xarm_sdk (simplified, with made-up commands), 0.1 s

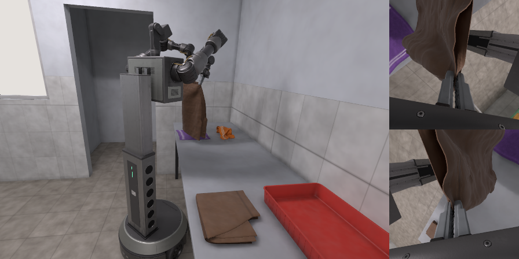R 466 -74 539, -42 8 -90, 91 2 -42, 4. L 464 76 556, -42 -9 -90, -91 1 42, 5. Base. Camera -821 -986 638, 77 57 -30, 60 -80 4
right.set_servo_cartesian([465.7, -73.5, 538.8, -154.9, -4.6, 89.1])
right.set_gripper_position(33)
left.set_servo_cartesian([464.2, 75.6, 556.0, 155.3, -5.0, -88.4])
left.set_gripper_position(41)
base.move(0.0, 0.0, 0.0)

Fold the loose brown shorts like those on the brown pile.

right.set_servo_cartesian([465.5, -72.6, 538.7, -155.0, -4.5, 89.3])
right.set_gripper_position(0)
left.set_servo_cartesian([463.9, 76.6, 556.5, 155.2, -4.9, -88.3])
left.set_gripper_position(0)
base.move(-9.2, -0.5, 6.9)
